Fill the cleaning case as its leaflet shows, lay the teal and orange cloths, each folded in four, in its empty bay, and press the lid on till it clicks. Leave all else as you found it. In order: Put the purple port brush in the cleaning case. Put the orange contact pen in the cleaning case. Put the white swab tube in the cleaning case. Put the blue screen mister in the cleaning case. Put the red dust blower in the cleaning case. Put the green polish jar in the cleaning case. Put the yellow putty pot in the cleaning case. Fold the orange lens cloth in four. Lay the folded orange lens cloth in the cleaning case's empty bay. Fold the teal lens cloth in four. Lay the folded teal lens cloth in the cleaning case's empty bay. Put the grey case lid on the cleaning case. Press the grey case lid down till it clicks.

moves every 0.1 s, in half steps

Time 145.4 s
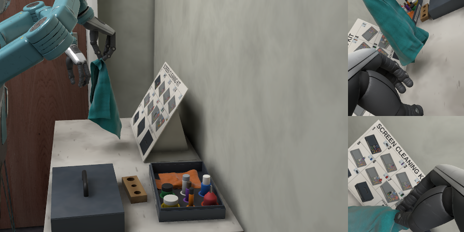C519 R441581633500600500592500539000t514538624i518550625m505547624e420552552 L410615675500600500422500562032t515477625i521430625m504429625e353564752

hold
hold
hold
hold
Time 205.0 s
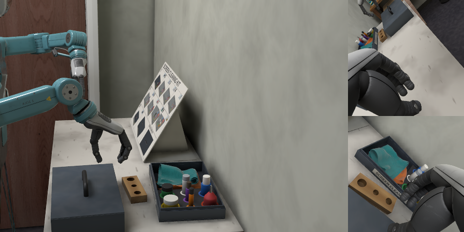C519 R456631541500600500598500522040t515519624i521574625m504574625e368598505 L408630685500600500465500594020t516471624i521436625m504436625e352596758

R417502456500496500500
R441512471
R468518483
R487514493
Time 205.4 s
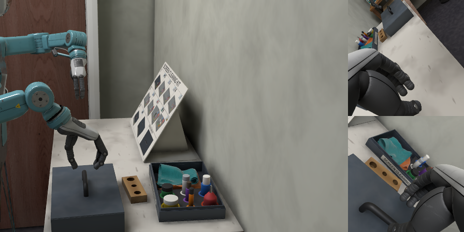C519 R443633534501600500597499523040t515519624i521574625m504574625e353602505 L408630685500600500465500594020t516471624i521436625m504436625e352596758

R496506497
hold
hold
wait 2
R500516500t500505500i500496500m500495500
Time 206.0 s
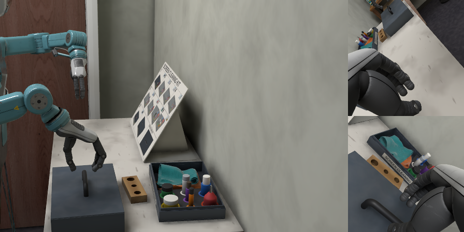C519 R443634534500600500597500523040t515519624i521574625m504574625e353602505 L408630685500600500465500594020t516471624i521436625m504436625e352596758

R500532500e496508502
R500538500t500505500i500496500m500495500e496512502
R502534499500498500500t500504500i500496500m500495500
R500520500t500504500i500496500m500495500
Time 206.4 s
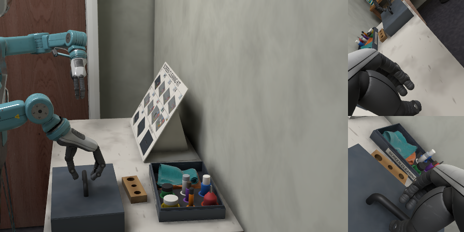C519 R443641533500600500597500524030t515525624i521570625m504569625e352603505 L408630685500600500465500594020t516471624i521436625m504436625e352596758

R500508500i500496500m500495500
Rt500504500i500496500m500495500
Rt500504500i500496500m500495500
Rt500504500i500496500m500495500
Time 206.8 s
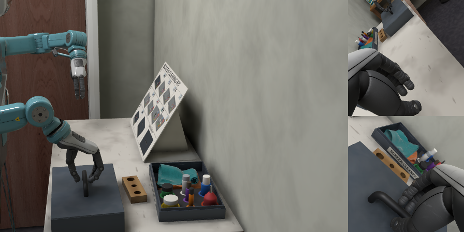C519 R443642533500600500597500524020t515529624i521565625m504562626e352603505 L408630685500600500465500594020t516471624i521436625m504436625e352596758

Rt500504500i500496500m500495500
Rt500504500i500496500m500499500
Rt500504500i500496500
Rt500504500i500495500
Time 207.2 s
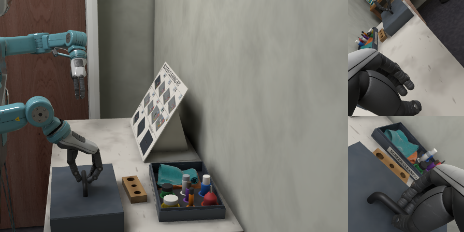C519 R443642533500600500597500524012t515533624i521560625m504560626e352603505 L408630685500600500465500594020t516471624i521436625m504436625e352596758

Rt500499500i500495500
Rt500503499i500498499m500498499
Rt501510497i500495498m500496498
Rt502516495i499493497m500494498
Rt501516495i499492497m500495498
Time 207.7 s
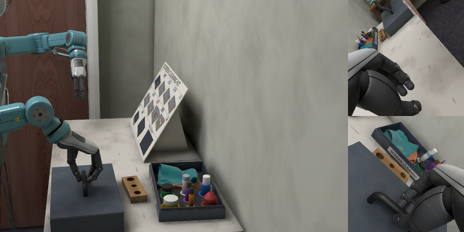C519 R443642533500600500597500524008t515535624i521558625m504558625e352603505 L408630685500600500465500594020t516471624i521436625m504436625e352596758

Ri499491497m500494498
hold
R500496500
R500480500
R500460500
R500434500
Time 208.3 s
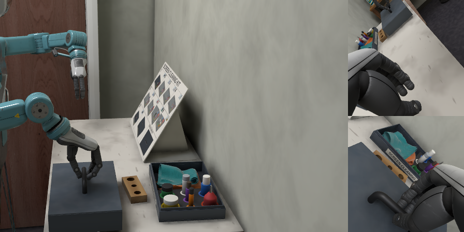C519 R443638533500600500597500524008t515535624i521558625m504558625e352602505 L408630685500600500465500594020t516471624i521436625m504436625e352596758

R503412501e529488498
R514404504e546484498
R530410509e563480498
R556438520500502500500
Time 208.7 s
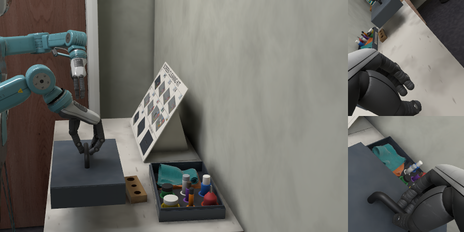C519 R446619534500600500597500524008t515535624i521558625m504558625e361599504 L408630685500600500465500594020t516471624i521436625m504436625e352596758

R579468528498504501500
R593486529498504501500
R594498531500504500500
R597502532
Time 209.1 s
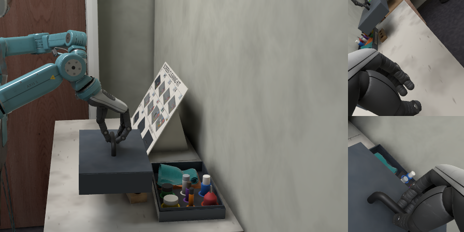C519 R464615540499600500598501521008t515535624i521558625m504558625e380592507 L408630685500600500465500594020t516471624i521436625m504436625e352596758

R597504532499504498500
R596502530499504498500
R594502531
R596502530499504498500e579478546
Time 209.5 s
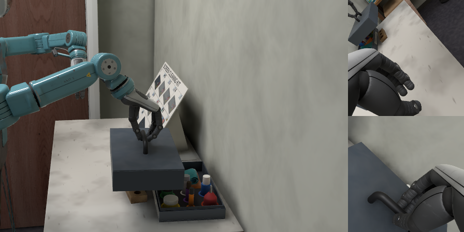C519 R484616547499600500598501519008t515535624i521558625m504558625e398588514 L408630685500600500465500594020t516471624i521436625m504436625e352596758

R596502530e577476554
R593500529501504497500e570478558
R587502526
R568500520499502498500
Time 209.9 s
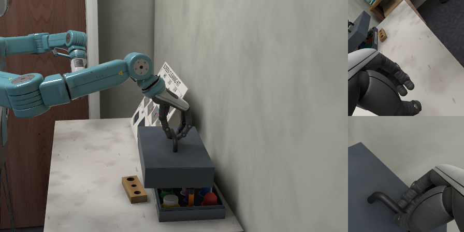C519 R504617554499600501599501517008t515535624i521558625m504558625e414583527 L408631685500600500465500594020t516471624i521436625m504436625e352596758

R544498515
R522498506
R507498501
R501498497499502498500
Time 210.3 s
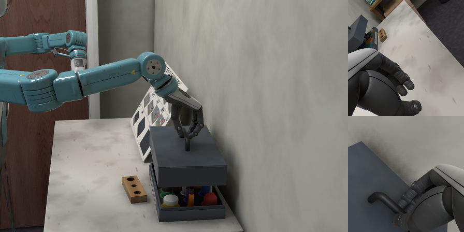C519 R510617556499600500599501517008t515535624i521558625m504558625e419583533 L408630685500600500465500594020t516471624i521436625m504436625e352596758

hold
hold
R500512500499498498500
R499530498
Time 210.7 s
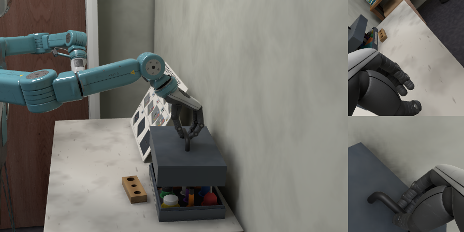C519 R510618556500600500599500516008t515535624i521558625m504558625e418583532 L408630685500600500465500594020t516471624i521436625m504436625e352596758

R499546498501498497500
R499552498501498497500
R500546500
R500532500499498498500
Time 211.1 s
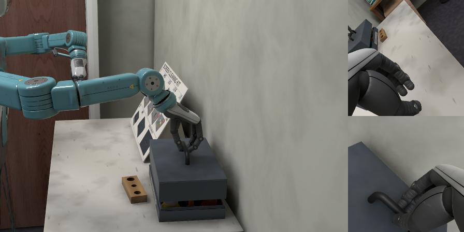C519 R510628555501600500598499518008t515535624i521558625m504558625e417587530 L408630685500600500465500594020t516471624i521436625m504436625e352596758

R500516500
hold
R498498501
hold
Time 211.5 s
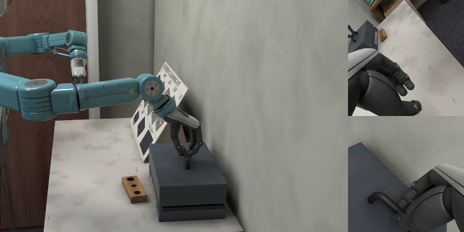C519 R510630555502600499598498518008t515535624i521558625m504558625e417588530 L408630685500600500465500594020t516471624i521436625m504436625e352596758

hold
hold
R500500500
R500502500501500502500
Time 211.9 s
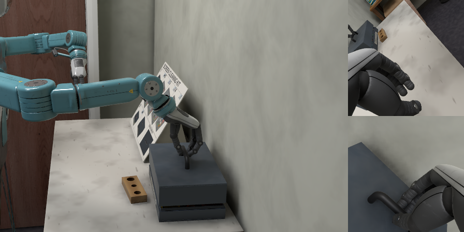C519 R510630555502600499598498518008t515535624i521558625m504558625e417588530 L408630685500600500465500594020t516471624i521436625m504436625e352596758

R500506500
R500508500
R500508500
R500508500
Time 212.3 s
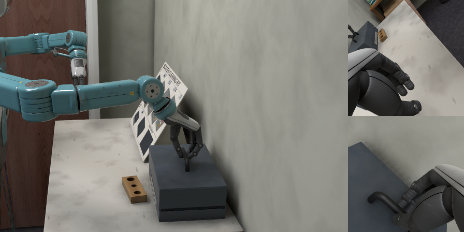C519 R510632555501600500598499518008t515535624i521558625m504558625e417588530 L408630685500600500465500594020t516471624i521436625m504436625e352596758

R500508500
R500508500
R500506500
R500506500
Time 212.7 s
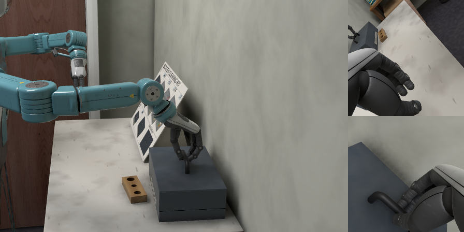C519 R510634555501600500598499518008t515535624i521558625m504558625e417589530 L408630685500600500465500594020t516471624i521436625m504436625e352596758

hold
hold
R500500500
hold
hold
R500500500
R500498500
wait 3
Rt500514495
R500504500t500507498i500496498m500497499
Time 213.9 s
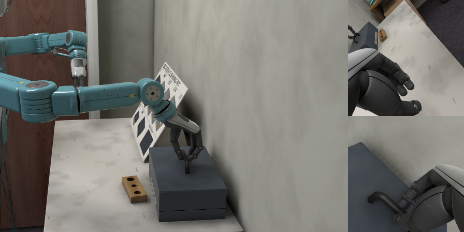C519 R510634555501600500598499518008t515535624i521558625m504558625e417589530 L408630685500600500465500594020t516471624i521436625m504436625e352596758

R499508498t500499500i500501500m500501500
R499508498
Rt500498500i500502500m500502500
Rt500498500i500502500m500502500
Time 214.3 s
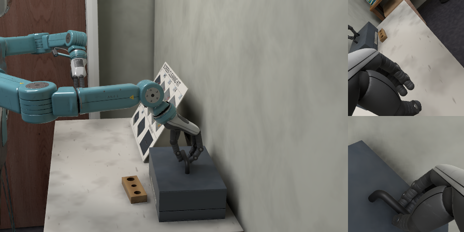C519 R510635555501600500598499518012t515533624i521560625m504560625e417589530 L408631685500600500465500594020t516471624i521436625m504436625e352596758

Rt500497500i500504500m500504500
Rt500492500i500509500m500509500
hold
hold
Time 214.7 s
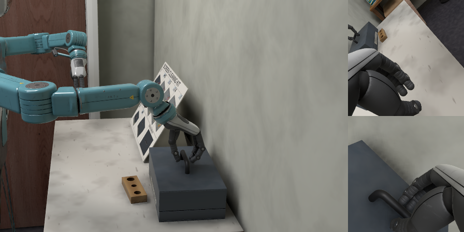C519 R510635555501600500598499518027t515526624i521568625m504568625e417589530 L408630685500600500465500594020t516471624i521436625m504436625e352596758

hold
hold
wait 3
R500506500
R500516500499502503500
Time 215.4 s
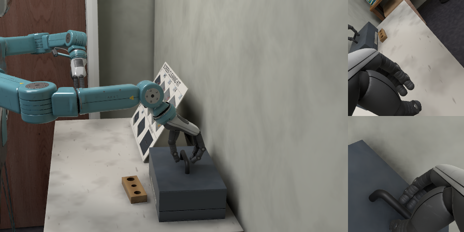C519 R510635555501600500598499518029t515525624i521569625m504569625e417589530 L408630685500600500465500594020t516471624i521436625m504436625e352596758

R500522500500504504500
R500524500500504504500
R499522498499502503500
R497522499
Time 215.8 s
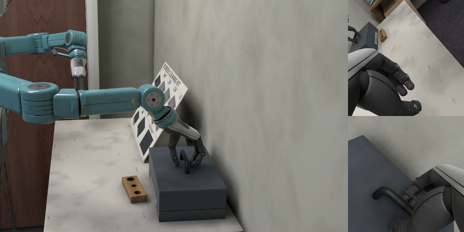C519 R510638555500600500599500516029t515525624i521569625m504569625e418590531 L407630685501600500465500594020t516471624i521436625m504436625e352596758

R499528498m501501500
R499534498
R499536498i501501501
Rt501499501
Rm500501501
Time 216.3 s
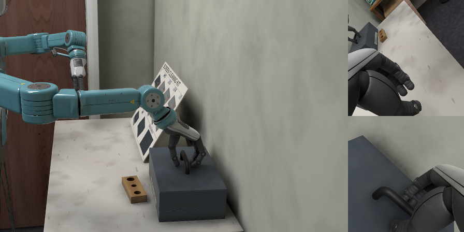C519 R510639555500600501599500516029t515525624i521568625m505569625e418591531 L407630685501600500465500594020t516471624i521436625m504436625e352596758

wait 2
R497526499i501502501
R497510499t501499501m499500500
R497494499498500501500
R497480499t501499500i501502500
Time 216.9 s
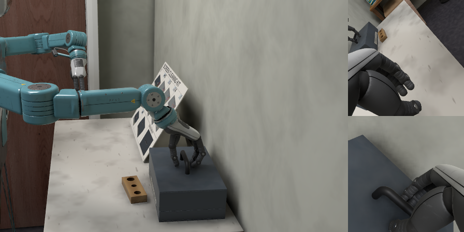C519 R510638555499600500599501516031t515524625i522569626m504569625e417590531 L408631685500600500465500594020t516471624i521436625m504436625e352596758

R498474501i500501500
Rt500501499i499500499
Ri499499500
hold
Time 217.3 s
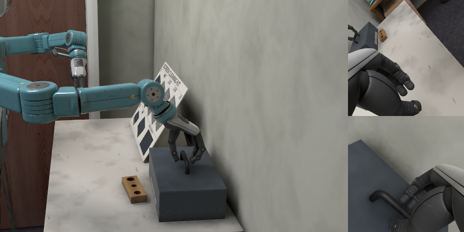C519 R510635555499600500599501516030t516525624i521570626m504569625e417589530 L408630685500600500465500594020t516471624i521436625m504436625e352596758

Ri500499500m501499500
Rt499504500i500494500m501495500
Ri500493500
Rt500504500m500495500
Rt500504500i500493500m500495500
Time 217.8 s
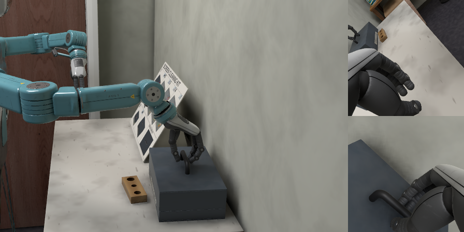C519 R510635555499600500599501516020t515529624i521563626m504564625e417589530 L408630685500600500465500594020t516471624i521436625m504436625e352596758

Rt500504500i500493500m500495500
Rt500504500i500493500m500495500
Rt500504500i500498499m500495500
R499500498t500504500m500494500
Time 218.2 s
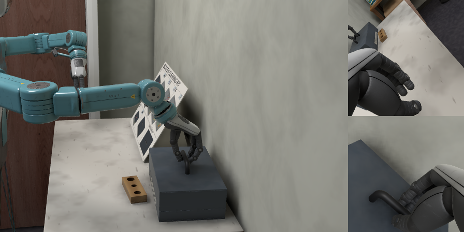C519 R510635555499600500599501516011t515533624i521559626m504559626e417589530 L408630685500600500465500594020t516471624i521436625m504436625e352596758

Rt500504500m500500499
Rt500504500
Rt500501500m500497499
Rt500505498i500494498m500493498
Rt501510496i499490497m500491498
Rt501514495i499488496m500491497
hold
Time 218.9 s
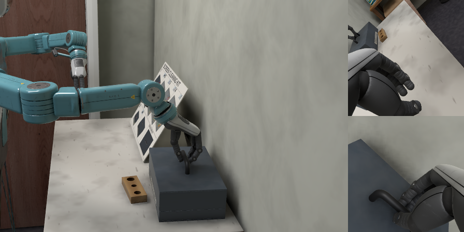C519 R510635555499600500599501516005t515537624i521557625m504557626e417589530 L408630685500600500465500594020t516471624i521436625m504436625e352596758

R500494500
R500490500
R499488498t501514495
R500488500
R498488501
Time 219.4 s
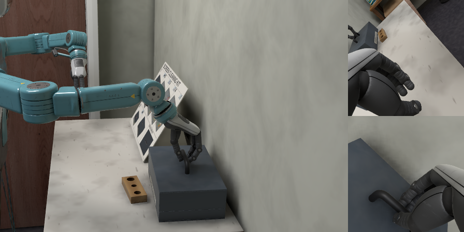C519 R510635555499600499599501516006t515536624i521557625m504557626e417589530 L408630685500600500465500594020t516471624i521436625m504436625e352596758

R499490503
R500500500
hold
R500500500
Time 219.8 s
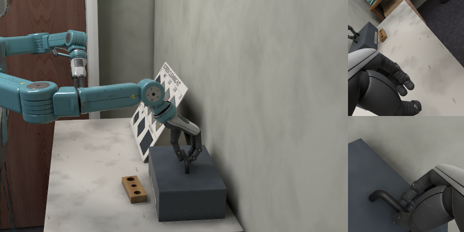C519 R510635555499600500599501516006t515536624i521557625m504557626e417589530 L408630685500600500465500594020t516471624i521436625m504436625e352596758

hold
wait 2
R500500500
hold
hold
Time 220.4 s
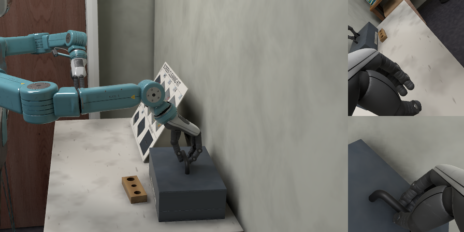C519 R510635555499600500599501516005t515536624i521557625m504556626e417590531 L408630685500600500465500594020t516471624i521436625m504436625e352596758

hold
Rt501514495i499492497m500494497
R499496498t500507498i500496499m500497499
Rt500499500i501500500m501500500
R499494498i500501500m500501500
Rt500499500i500501500m500501500
Rt500498499i499502499m500502499
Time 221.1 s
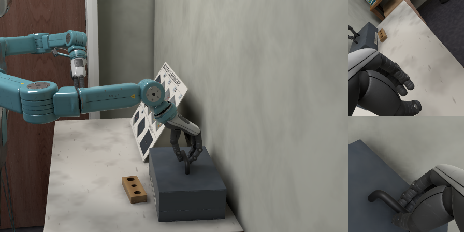C519 R510635555499600500599501516010t515534624i521559626m504559627e417589530 L408630685500600500465500594020t516471624i521436625m504436625e352596758

Rt500497499i500503499m500503499
R498500501t500491500i500509499m500511498
Rt500486501i500514500m500516499
Rm500512500
